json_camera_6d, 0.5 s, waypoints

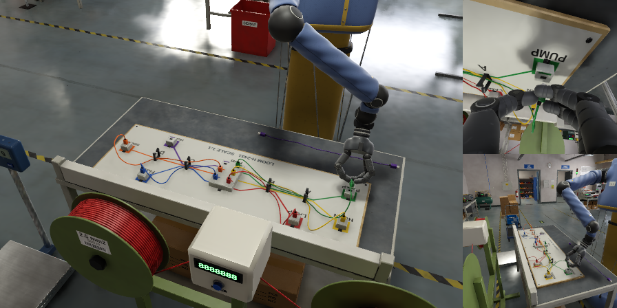R 460 107 1570, -20 98 3, 97 20 -15, 0, tips 0 -14 161, 15 0 157, -15 16 162. Base. Camera 1184, 0 -76 -64
{"arm": {"position": [0.460, 0.107, 1.570], "rotation": [0.156, 0.004, 0.988, 0.968, 0.200, -0.153], "gripper": 0.000, "thumb": [0.000, -0.014, 0.161], "index": [0.015, 0.000, 0.157], "middle": [-0.015, 0.016, 0.162]}, "base": [0.000, 0.000, 0.000]}

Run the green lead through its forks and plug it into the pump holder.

{"arm": {"position": [0.460, 0.112, 1.579], "rotation": [0.152, 0.004, 0.988, 0.968, 0.200, -0.150], "gripper": 0.000, "thumb": [0.000, -0.006, 0.157], "index": [0.015, 0.000, 0.157], "middle": [-0.015, 0.000, 0.152]}, "base": [0.000, 0.000, -0.001]}
